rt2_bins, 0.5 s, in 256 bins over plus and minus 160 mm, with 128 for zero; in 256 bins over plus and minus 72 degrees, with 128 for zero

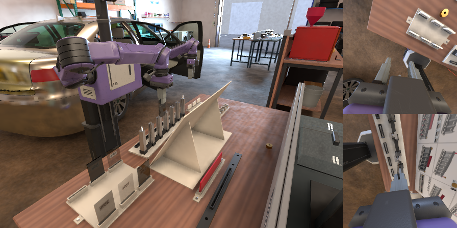R 405 -47 200, 0 1 -100, 100 2 0, 3. L 330 470 182, 0 0 -100, 17 -99 0, 46. Base. Camera 837 -738 537, -43 78 -45, 88 48 -1

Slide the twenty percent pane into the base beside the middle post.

0 128 128 94 128 128 128 255 128 128 128 128 128 128 131 128 128 128
